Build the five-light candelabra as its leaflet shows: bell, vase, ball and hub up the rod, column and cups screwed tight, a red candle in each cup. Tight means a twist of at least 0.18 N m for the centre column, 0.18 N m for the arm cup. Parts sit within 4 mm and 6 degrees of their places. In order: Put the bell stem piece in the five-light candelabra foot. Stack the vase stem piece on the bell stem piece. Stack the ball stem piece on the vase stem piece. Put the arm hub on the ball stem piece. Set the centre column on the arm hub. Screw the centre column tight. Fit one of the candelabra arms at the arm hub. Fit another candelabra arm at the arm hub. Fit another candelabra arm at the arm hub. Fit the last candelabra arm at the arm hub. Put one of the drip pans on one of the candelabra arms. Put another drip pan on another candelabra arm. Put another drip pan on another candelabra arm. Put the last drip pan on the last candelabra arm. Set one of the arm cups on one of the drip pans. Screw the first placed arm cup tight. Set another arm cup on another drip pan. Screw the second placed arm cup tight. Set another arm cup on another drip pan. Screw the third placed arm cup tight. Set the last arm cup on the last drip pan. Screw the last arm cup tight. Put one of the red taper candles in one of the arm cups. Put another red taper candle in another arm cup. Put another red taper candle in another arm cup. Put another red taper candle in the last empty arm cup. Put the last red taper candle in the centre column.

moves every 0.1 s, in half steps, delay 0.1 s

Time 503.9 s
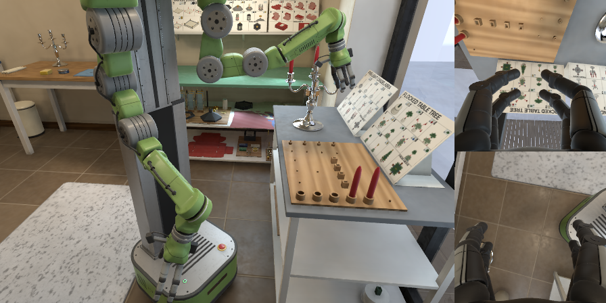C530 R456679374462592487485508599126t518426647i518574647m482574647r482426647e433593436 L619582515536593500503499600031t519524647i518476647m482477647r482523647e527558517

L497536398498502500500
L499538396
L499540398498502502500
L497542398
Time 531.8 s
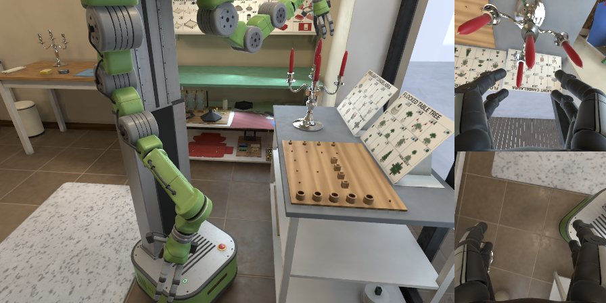C530 R457679374462592487485508599126t518426647i518574647m482574647r482426647e433590435 L621542614535594503497498600074t519545647i518455647m482455646r482545646e548519567

hold
hold
hold
B498498500
B490492500
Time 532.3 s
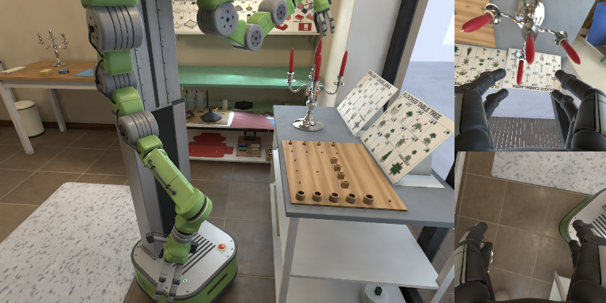C530 R457679374462592487485508599126t518426647i518574647m482574647r482426647e433590435 L621540614535594503497498600075t519545647i518455647m482455646r482545646e548517567

B480483500
B469475500
L480488501 B460468500
B454463500
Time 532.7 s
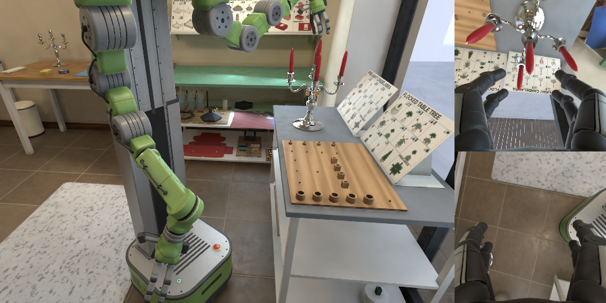C530 R448679374462592487485508599126t518426647i518574647m482574647r482426647e424590436 L614541614534594503497498600075t519545647i518455647m482455646r482545646e538517567

B451460501
B448459500
B447458498
B454462498
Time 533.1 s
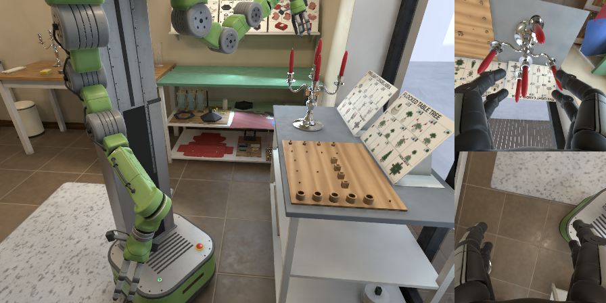C530 R426678375461591487485508598126t518426647i518574647m482574647r482426647e398590437 L593543616533594503496498600075t519545647i518455647m482455646r482545646e511517568

L448472491 B464470501
L483480489 B474479502
B486489503
L522518493
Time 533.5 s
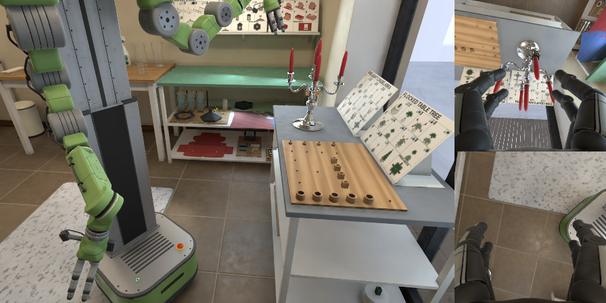C530 R397678376464592487486508599126t518426647i518574647m482574647r482426647e374590439 L561537614536593503497498600075t519545647i518455647m482455646r482545646e487518567

hold
hold
hold
L470486494
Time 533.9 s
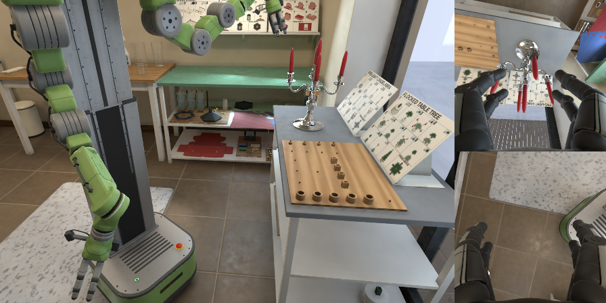C530 R402678376462591487485508598126t518426647i518574647m482574647r482426647e376590438 L567541616534594503496498600075t519545647i518455647m482455646r482545646e488518568

hold
hold
hold
L498490494
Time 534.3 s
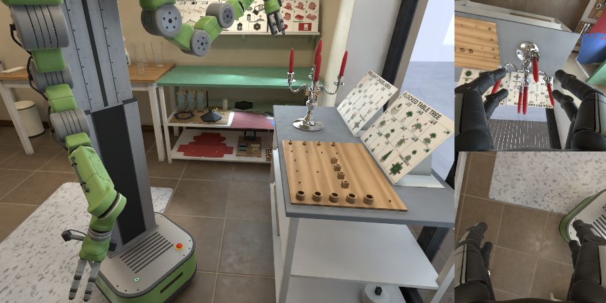C530 R399678376463592487485508599126t518426647i518574647m482574647r482426647e374590439 L563541616534594502496499600075t519545647i518455647m482455646r482545646e487518568

L498504496
R498500502 L496504498
hold
R494502500
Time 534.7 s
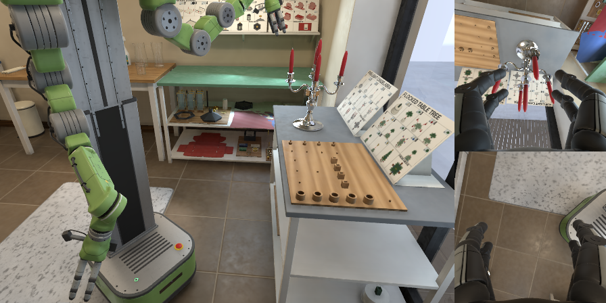C530 R400678376462592487485508599126t518426647i518574647m482574647r482426647e374590439 L565540616535594503497498600075t519545647i518455647m482455646r482545646e487517567

hold
hold
hold
hold
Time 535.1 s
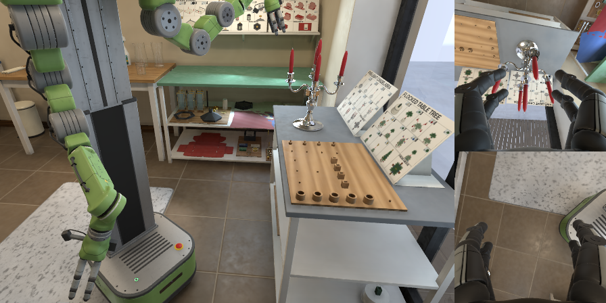C530 R400678376463592487485508599126t518426647i518574647m482574647r482426647e374590439 L564539616535594503496498600075t519545647i518455647m482455646r482545646e487517568

hold
hold
hold
hold
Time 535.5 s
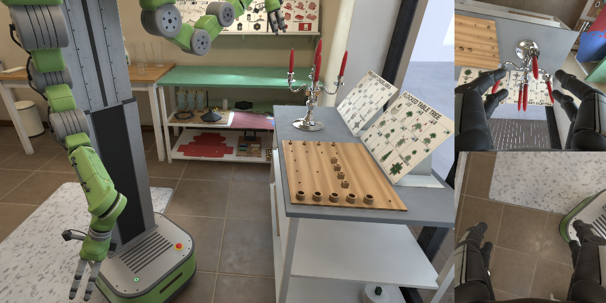C530 R400678376462592487485508599126t518426647i518574647m482574647r482426647e374590439 L564539616535594503496498600075t519545647i518455647m482455646r482545646e487517568

hold
hold
hold
hold
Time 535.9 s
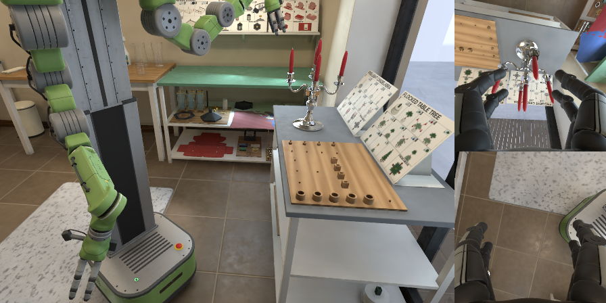C530 R400678376462592487485508599126t518426647i518574647m482574647r482426647e374590439 L564539616535594503496498600075t519545647i518455647m482455646r482545646e487517568

done
